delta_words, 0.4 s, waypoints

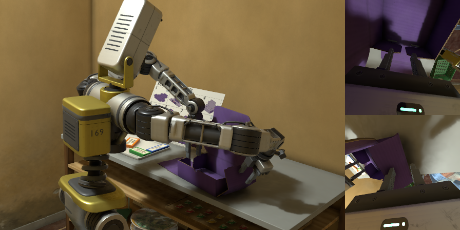R 301 670 1561, -31 85 43, 44 53 -73, 40. L 119 685 1802, 2 100 1, -81 2 -59, 44. Base. Camera 768, 1 28 96, 100 -5 0

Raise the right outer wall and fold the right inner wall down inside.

R left 35 down 14 away 45 tipaway 3 ccw 4 open 8 L left 1 down 10 tipnear 1 tipleft 1 open 1 B500500500
